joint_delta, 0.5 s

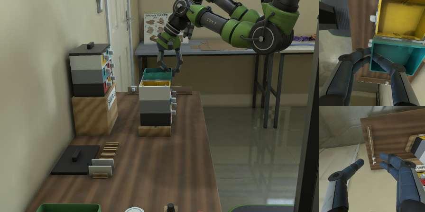R joints 26 -6 130 -30 -94 -120, 406 -427 296, 24 0 -97, 3 100 1, 35, tips 0 -27 146, 12 25 147, -12 25 147. L joints -42 12 94 -24 -79 -139, 475 -89 206, -6 0 -100, 100 0 -6, 0, tips 0 7 144, 12 -7 146, -12 -7 146. Torso joints 746. Base. Camera 440 1188 542, 6 -94 -35, -100 -6 -3

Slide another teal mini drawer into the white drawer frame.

R500500500500500500501t500500500i500500500m500500500 L502495453495549520500t500472482i500523487m500524487 B500500500
